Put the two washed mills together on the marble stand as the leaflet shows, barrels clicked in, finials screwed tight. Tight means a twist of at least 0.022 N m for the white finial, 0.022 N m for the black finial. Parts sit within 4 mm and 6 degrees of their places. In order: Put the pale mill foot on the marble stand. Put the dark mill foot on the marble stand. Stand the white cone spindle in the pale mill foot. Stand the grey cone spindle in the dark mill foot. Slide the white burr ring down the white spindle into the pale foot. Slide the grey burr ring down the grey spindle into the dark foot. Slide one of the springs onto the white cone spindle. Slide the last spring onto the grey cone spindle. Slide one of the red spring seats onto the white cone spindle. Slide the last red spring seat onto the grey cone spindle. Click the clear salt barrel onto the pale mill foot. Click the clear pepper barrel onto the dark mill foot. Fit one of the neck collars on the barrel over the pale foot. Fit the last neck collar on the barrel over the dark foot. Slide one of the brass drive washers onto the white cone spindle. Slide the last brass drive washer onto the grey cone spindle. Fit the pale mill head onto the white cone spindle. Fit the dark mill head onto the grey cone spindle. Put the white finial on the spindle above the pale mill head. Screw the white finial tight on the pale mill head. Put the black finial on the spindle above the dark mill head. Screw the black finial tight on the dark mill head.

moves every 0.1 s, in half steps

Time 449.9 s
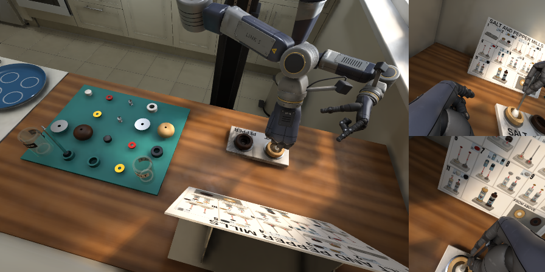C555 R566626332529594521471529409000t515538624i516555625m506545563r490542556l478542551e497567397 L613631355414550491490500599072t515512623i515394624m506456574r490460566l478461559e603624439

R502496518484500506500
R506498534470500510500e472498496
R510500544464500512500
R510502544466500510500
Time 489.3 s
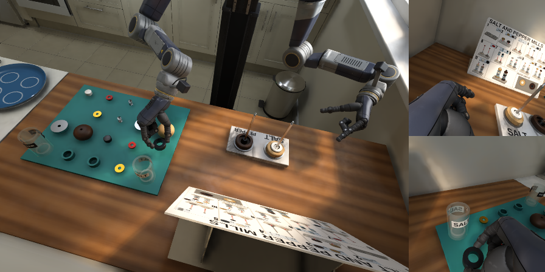C555 R474637338522588458411500454019t515522624i515569626m507544563r490541557l478541552e451609439 L613631355414550491490500599072t515512623i515394624m506456574r490460566l478461559e603624439

R562430524500492500500e502488474
R570436527500490500500e506488472
R574440529500488500500r499501499e510488468
R574442529500488500500e512486466
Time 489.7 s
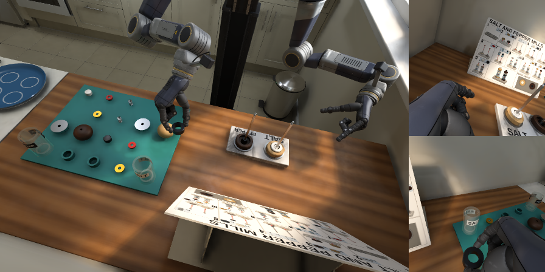C555 R489623343524588460415500448019t515522624i515569626m507545562r490542556l478542551e452607434 L613631355414550491490500599072t515512623i515394624m506456574r490460566l478461559e603624439

R574444527500488500500e516482460
R576444529500488500500e520480458
R576444527500488500500e524478454
R578448523500486500500e530474450
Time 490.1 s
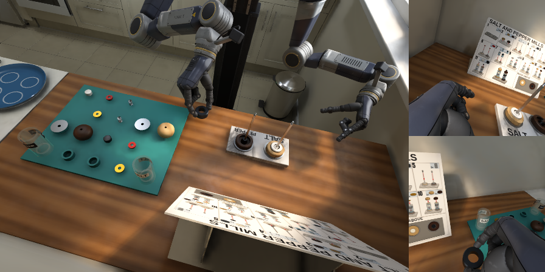C555 R504613348527588462419500441019t515522624i515569626m507545562r490543556l478542551e457602424 L613631355414550491490500599072t515512623i515394624m506456574r490460566l478461559e603624439

R582454519500488500500e538474448
R582466511500492498500e546474450
R576478503e550476458
R560488498e544482468
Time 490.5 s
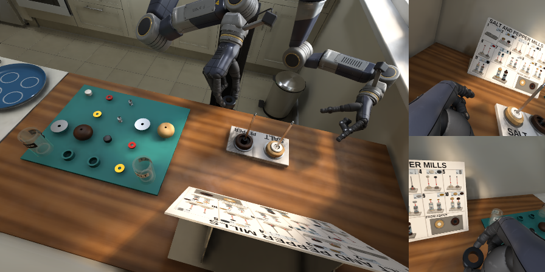C555 R524604351530588464424500435019t515522624i515569626m507545562r490543556l478542551e467597414 L613631355414550491490500599072t515512623i515394624m506456574r490460566l478461559e603624439

R542496496e532488480
R520500498
hold
R498498502
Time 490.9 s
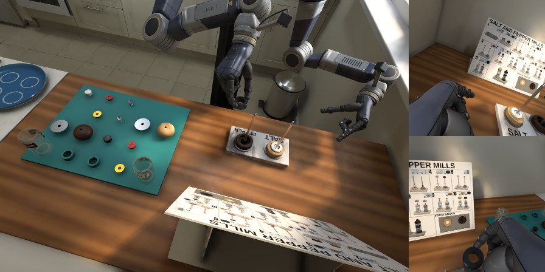C555 R530604350530588464424500435019t515522624i515569626m507545562r490543556l478542551e471595411 L613631355414550491490500599072t515512623i515394624m506456574r490460566l478461559e603624439

hold
hold
R514500498
R530504494
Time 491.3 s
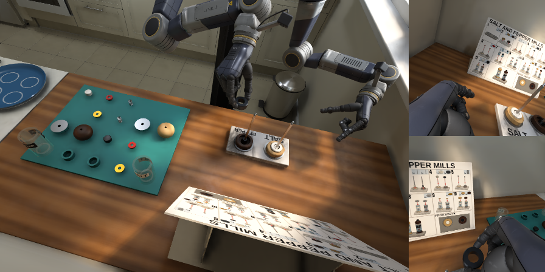C555 R531604350530588464424500435019t515522624i515569626m507545562r490543556l478542551e472595411 L613631355414550491490500599072t515512623i515394624m506456574r490460566l478461559e603624439

R540506490
R542506490
R536504492
R526504494
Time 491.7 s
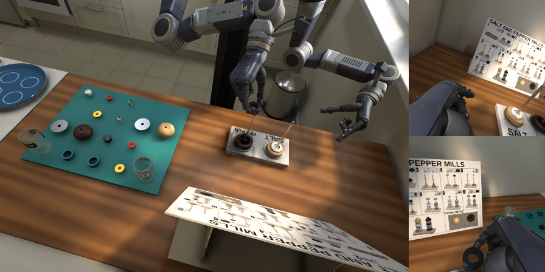C555 R540605347530588464424500435019t515522624i515569626m507545562r490543556l478542551e479593408 L613631355414550491490500599072t515512623i515394624m506456574r490460566l478461559e603624439

R512510498
R502516502e496502502
R498520504
R496524502
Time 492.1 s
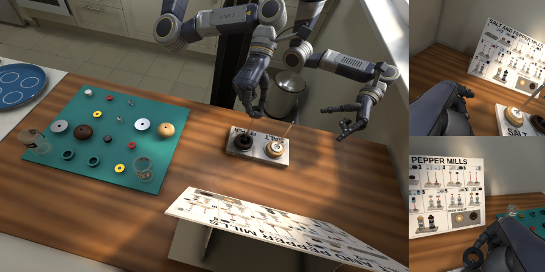C555 R542608346530588464424500435019t515522624i515569626m507545562r490543556l478542551e480594409 L613631355414550491490500599072t515512623i515394624m506456574r490460566l478461559e603624439

R498532502
R498544502
R498560502
R498574504e492526522
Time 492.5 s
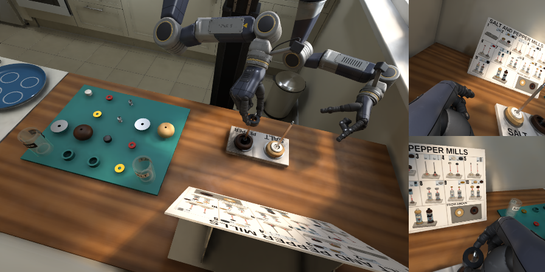C555 R542619346530588464424500435019t515522624i515569626m507545562r490543556l478542551e479598412 L613631355414550491490500599072t515512623i515394624m506456574r490460566l478461559e603624439

R498580504e492524522
R498576504
R498560502
R498544502500500498500
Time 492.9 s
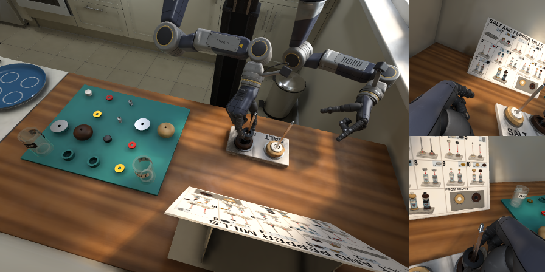C555 R542635346530588464424500435019t515522624i515569626m507545562r490543556l478542551e478604417 L613631355414550491490500599072t515512623i515394624m506456574r490460566l478461559e603624439

R498528502510500488500
R496518502518500480500
R496512502512500484500
R498510502
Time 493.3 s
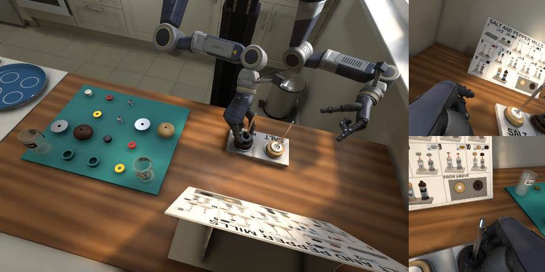C555 R542641347539588472424513436019t515522624i515569626m507545562r490543556l478542551e477606420 L613631355414550491490500599072t515512623i515394624m506456574r490460566l478461559e603624439

R494504498
R492500496
hold
hold
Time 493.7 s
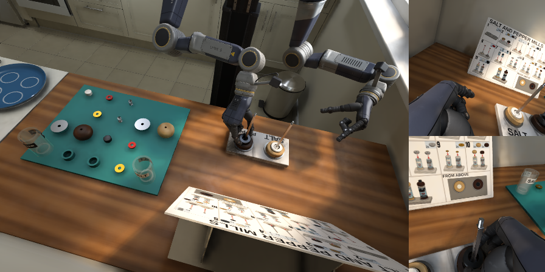C555 R541641346540587472424514436019t515522624i515569626m507545562r490543556l478542551e476606420 L613631355414550491490500599072t515512623i515394624m506456574r490460566l478461559e603624439

R500500504496500506500
R502500506490500512500
R504500506488500514500
R504502508488500514500e508494492
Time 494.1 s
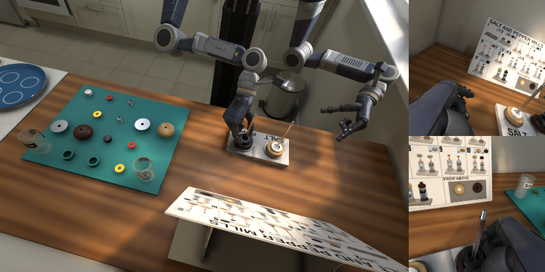C555 R541642346533588467424505435019t515522624i515569626m507545562r490543556l478542551e478606420 L613631355414550491490500599072t515512623i515394624m506456574r490460566l478461559e603624439

R504500506
hold
hold
hold
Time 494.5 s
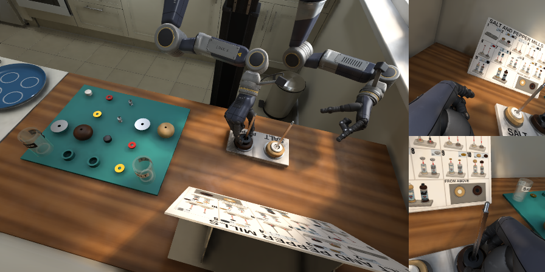C555 R542642346530588464424500435019t515522624i515569626m507545562r490543556l478542551e478605419 L613631355414550491490500599072t515512623i515394624m506456574r490460566l478461559e603624439

Rt500506499i500494499
Rt499500500i500499500
Rt500498500i500501500
Rt500497500i500503500
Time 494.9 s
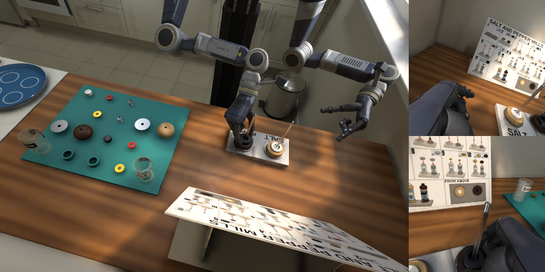C555 R542642346530588464424500435022t515520625i515570626m507545562r490543556l478542551e478605419 L613631355414550491490500599072t515512623i515394624m506456574r490460566l478461559e603624439

Rt501497500i501504500
Rt500492500i500509500m500499503r500499502l500499502
Rt500494500m500499506r500499503l500499503
Rt500497500m500500507r500498507l501497504
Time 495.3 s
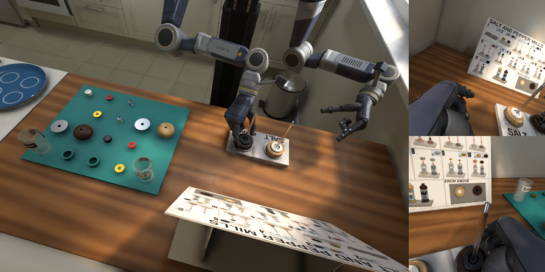C555 R542642346530588464424500435032t515514625i515579626m507544567r490541558l478540553e478605419 L613631355414550491490500599072t515512623i515394624m506456574r490460566l478461559e603624439

Rm500500506l501499505
Rm500500505r500500503
Rm500500504r500500502l501500503
Rr500500502l500500502
Rr500500502
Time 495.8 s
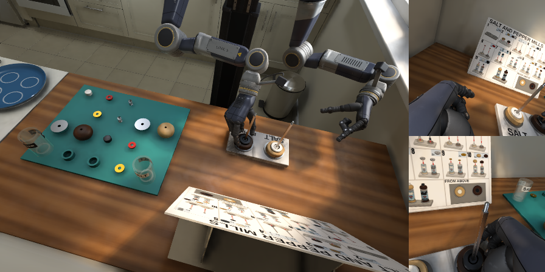C555 R542642346530588464424500435033t515514625i515579626m507544574r490540564l478539559e478605419 L613631355414550491490500599072t515512623i515394624m506456574r490460566l478461559e603624439

Rr500500502l500500501
hold
R492490504
R484472506
R462464510
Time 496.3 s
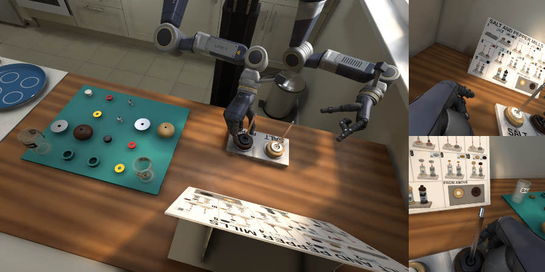C555 R540640347530588464424500435033t515514625i515579626m507544574r490540566l478539559e477605419 L613631355414550491490500599072t515512623i515394624m506456574r490460566l478461559e603624439

R432466515
R410478519t500509500i500491500e434516542
R398490523t500503500i500497500e430520555
R394498523t500508499i501492499m500500499r500500499l501500499e435522570
